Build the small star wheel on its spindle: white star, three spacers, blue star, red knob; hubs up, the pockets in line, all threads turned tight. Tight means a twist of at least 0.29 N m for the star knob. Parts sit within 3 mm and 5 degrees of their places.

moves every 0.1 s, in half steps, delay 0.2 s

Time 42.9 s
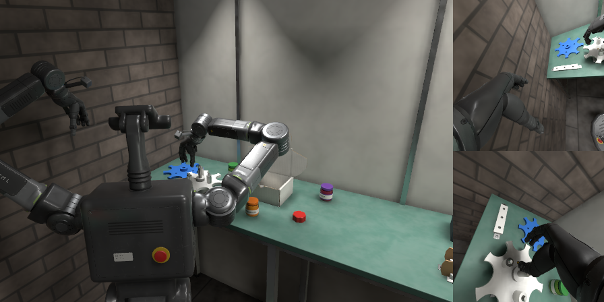C521 R453635569498600502442497581048t515515624i524578625m507578626r490541563l478539556e539591512 L369577515500600500505500400096t515512623i521394624m504394625r487393622l472396602e323566438

R474538606500528498500l501500501e419514550
R475540604500528498500r500499501l501500501
R475540602500528498500
R477544598502526498500r500500501
R480548592502524498500
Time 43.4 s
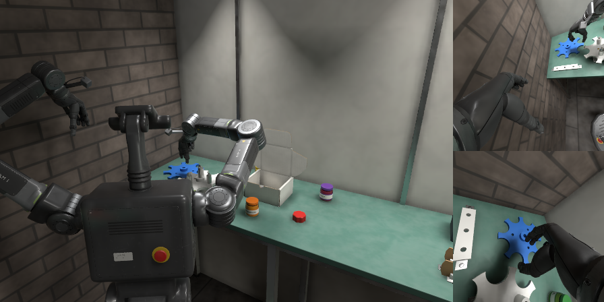C521 R446642596500600500463500593050t516514624i523579625m507579626r490541565l479540559e518592525 L369577515500600500505500400096t515512623i521394624m504394625r487393622l472396602e323566439

R485548571502520500500
R490542547500514500500
R497526522
R501510506502502500500
hold
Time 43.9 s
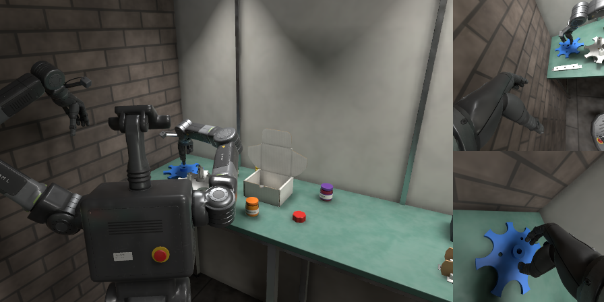C521 R441654617500600499481501598050t516514624i523579625m507579626r490540566l479540559e498603533 L368577515500600500505500400096t515512623i521394624m504394625r487393622l472396602e323566438

hold
hold
hold
R500510500
R498522500
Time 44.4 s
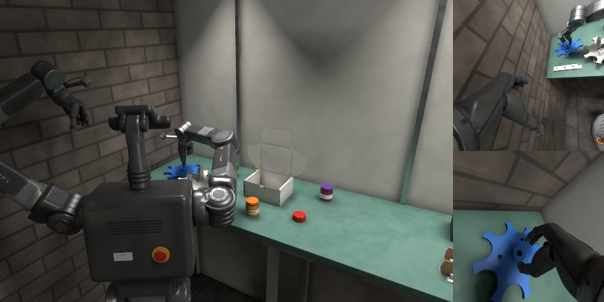C521 R441655618500600500482500598050t516514624i523579625m507579626r490540566l479540559e497604534 L369577515500600500505500400096t515512623i521394624m504394625r487393622l472396602e323566438

R498532500
R500532498
R502526498
R504518499
R502508498
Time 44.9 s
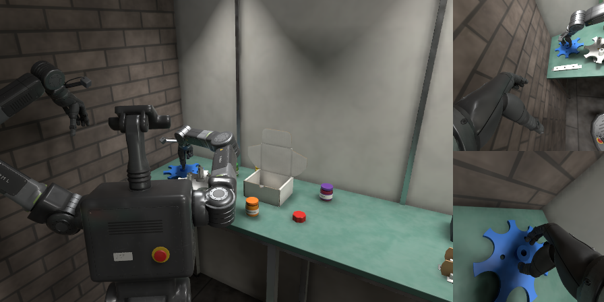C521 R440661618500600500482500598050t516514624i523579625m507579626r490540566l479540559e497606534 L368577515500600500505500400096t515512623i521394624m504394625r487393622l472396602e323566438

hold
hold
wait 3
R504496497
hold
hold
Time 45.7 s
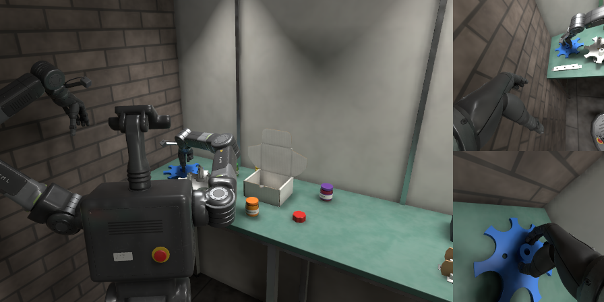C521 R440664618500600500482500598050t516514624i523579625m507579626r490540566l479540559e497608535 L368577515500600500505500400096t515512623i521394624m504394625r487393622l472396602e323566438

hold
Rt499503500i500497500m499497500
Rt499505500i500495500m499494500
Rt500505500i500495500
Rt500504500i500495500m500494500
Rt500504500i500495500m500494500
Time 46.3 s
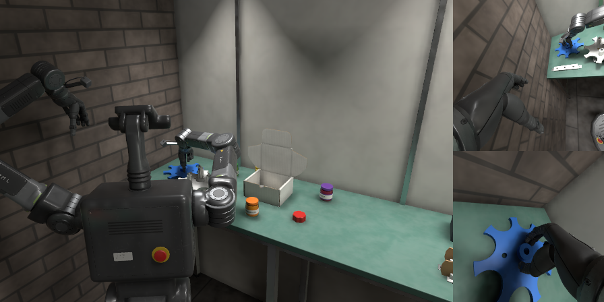C521 R441664618500600500482500598045t515516624i523577625m506576626r490540566l479540559e497607534 L368577515500600500505500400096t515512623i521394624m504394625r487393622l472396602e323566438

Ri500495500m500494500
Rt500504500i500495500m500500499
Ri500498500m500497499
Rt501515497i499494498m500492497r500500498l500500499
Rt502524494i499489497m500487496r500500497l500500497
R502494498t502519495i499491497m500490496r500500497
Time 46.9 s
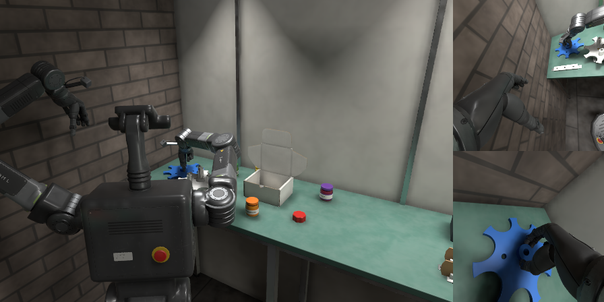C521 R441664618500600500482500598034t515521624i524570626m506570625r490540566l479540559e497607534 L368577515500600500505500400096t515512623i521394624m504394625r487393622l472396602e323566438

R502478498t502520495i499490498m500489497r500500497l501500498
R500456498t501521495i499489498r500500497l501501498
R502424498t502524493i499488497m500487496r500500497l501501498
R502402498t502527492i499487496m499486495r500500497l500500498
R502388496t503529491i498486496m499485494r500500497l500500498
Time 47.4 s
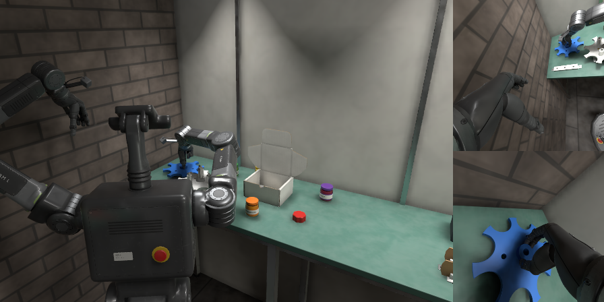C521 R440659618500600500482500598031t515522624i524569626m506568626r490540561l479540555e497606534 L368577515500600500505500400096t515512623i521394624m504394625r487393622l472396602e323566438

R503390492l500500498
R508390485500502500500r500501498l500501498
R513396474500506500500
R524404455500508502500e525440475
R532418438500510502500r499501499l500501499e551440466
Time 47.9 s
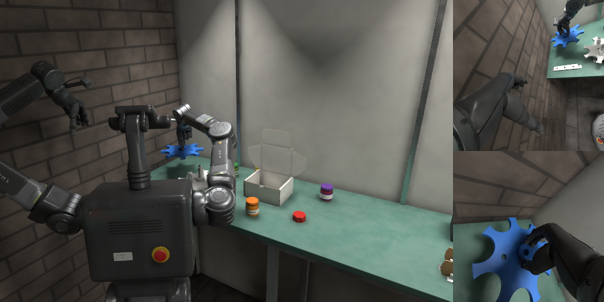C521 R441632616500600500483500599031t515522624i524569625m506568626r490541558l479541552e495595531 L368577515500600500505500400096t515512623i521394624m504394625r487393622l472396602e323566438

R542440421500514500500e570444461
R546466409500516500500e578450456
R549490403498518500500r500502499
R549506403498518500500
R549516401498518500500
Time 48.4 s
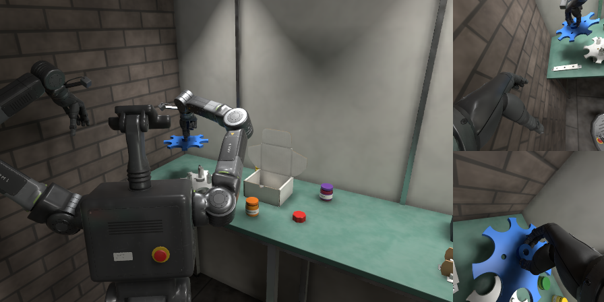C521 R450617598500600501495499600031t515522624i524569625m506568626r490542556l478542551e509581522 L369577515500600500505500400096t515512623i521394624m504394625r487393622l472396602e323566438

R549520403498518500500
R546524405500518500500
R544528411500516500500
R535532430498512500500
R524530455498508502500e525502481
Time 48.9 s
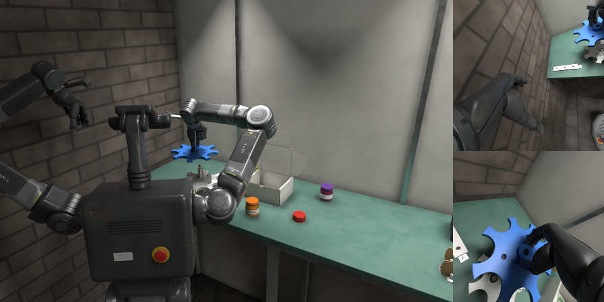C521 R462622574500600501511499599031t515522624i524569625m506568626r490543556l478542551e528576510 L369577515500600500505500400096t515512623i521394624m504394625r487393622l472396602e323566438

R511520479
R503506494
hold
hold
hold
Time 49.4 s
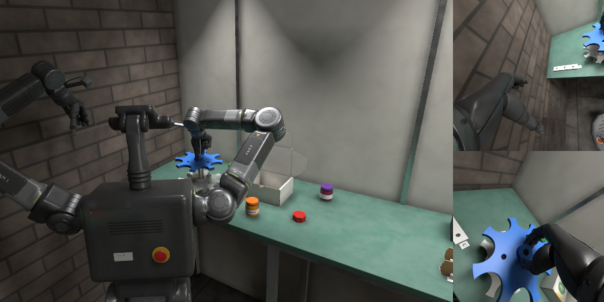C521 R467627566499600500515500599031t515522624i524569625m506568626r490543556l478542551e535577505 L369577515500600500505500400096t515512623i521394624m504394625r487393622l472396602e323566438

hold
hold
R500498498
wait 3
R502502500499502496500
R502510502
R500518502
R500524500500500498500
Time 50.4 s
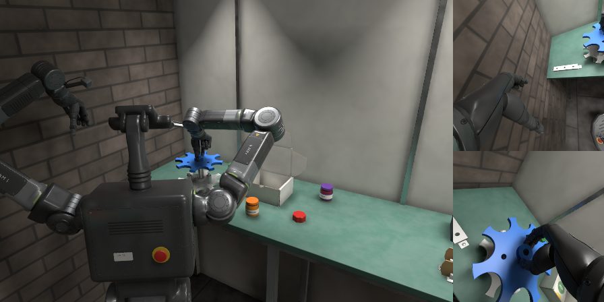C521 R467628566501600499516500599031t515522624i524569625m506568626r490543556l478542551e534576506 L369577515500600500505500400096t515512623i521394624m504394625r487393622l472396602e323566438

R500532498
R500534498
R502522498
R502508498
Rm500487495
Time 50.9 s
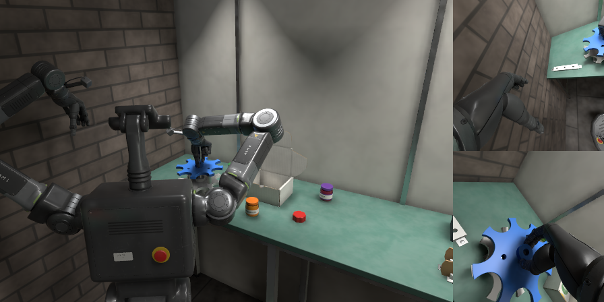C521 R466636566502600499516500599031t515522624i524569625m506568625r490543556l478542551e534579508 L369577515500600500505500400096t515512623i521394624m504394625r487393622l472396602e323566438

hold
hold
R500498498500500502500
R502502498
R502508498
R500510498
